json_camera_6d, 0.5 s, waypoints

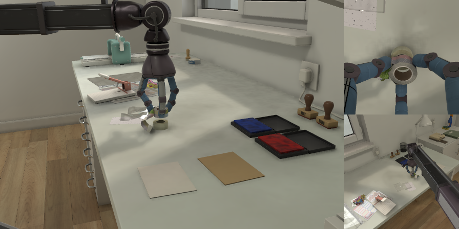R -33 -15 974, 2 95 31, 94 8 -33, 37, tips 0 -24 147, 25 12 147, -25 14 147. Camera 345, -3 -95 -32
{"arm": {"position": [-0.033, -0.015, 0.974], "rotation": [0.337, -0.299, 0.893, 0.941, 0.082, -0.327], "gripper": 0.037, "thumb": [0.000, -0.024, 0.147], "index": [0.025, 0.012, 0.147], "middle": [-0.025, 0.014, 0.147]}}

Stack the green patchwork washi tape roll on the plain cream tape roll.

{"arm": {"position": [-0.033, 0.001, 0.979], "rotation": [0.336, -0.299, 0.893, 0.941, 0.082, -0.327], "gripper": 0.023, "thumb": [0.000, -0.015, 0.143], "index": [0.011, 0.006, 0.142], "middle": [-0.010, 0.006, 0.141]}}
